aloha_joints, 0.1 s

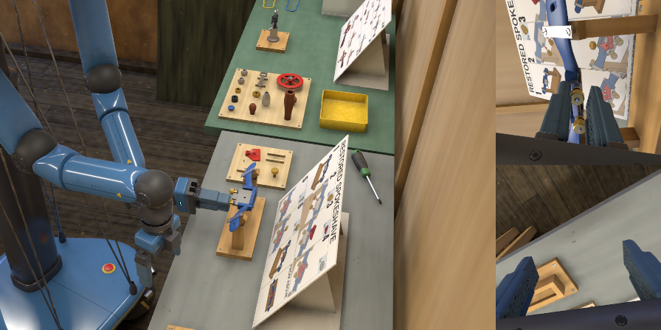R joints -1 31 74 0 -105 1, 613 -210 132, 0 0 -100, 0 100 0, 94. L joints -35 13 55 -105 -56 -169, 617 56 102, 95 31 -1, -9 24 -97, 20. Torso joints 791. Base. Camera 1166 -887 1157, -35 68 -65, 87 49 4
[-0.615, 0.229, 0.953, -1.831, -0.984, -2.941, 0.22, -0.011, 0.534, 1.290, 0.000, -1.825, 0.011, 1.00, 0.791, 0.000, 0.000, 0.000]

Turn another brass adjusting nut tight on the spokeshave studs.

[-0.615, 0.231, 0.941, -1.852, -0.990, -2.517, 0.22, -0.011, 0.535, 1.289, 0.000, -1.824, 0.011, 1.00, 0.791, 0.000, 0.000, 0.000]
